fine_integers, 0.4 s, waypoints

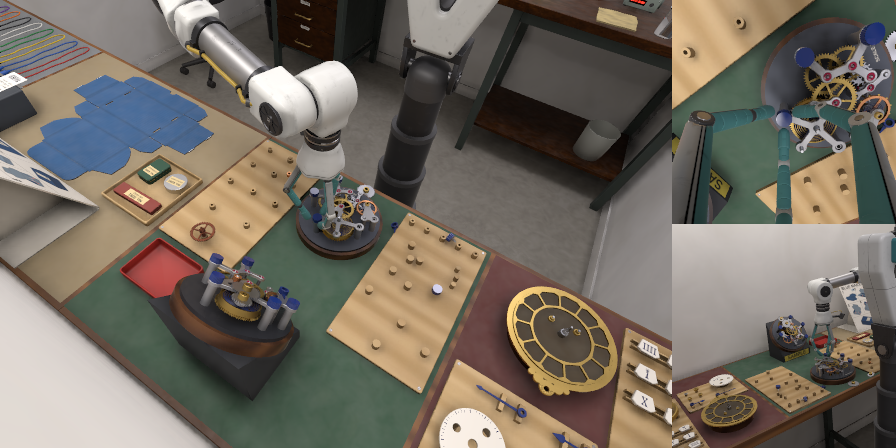R 402 -59 937, 0 0 -100, -40 92 0, 25, tips 0 -20 200, 16 9 199, -17 9 199. Camera 827 175 1547, -56 -25 -79, -50 86 8
40194,-5897,93738,-6373,30723,38,2535,0,-1954,19966,1605,934,19902,-1662,944,19943

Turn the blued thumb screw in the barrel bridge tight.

40182,-5908,93933,-20415,23852,110,2516,0,-1947,19970,1643,910,19897,-1686,935,19937
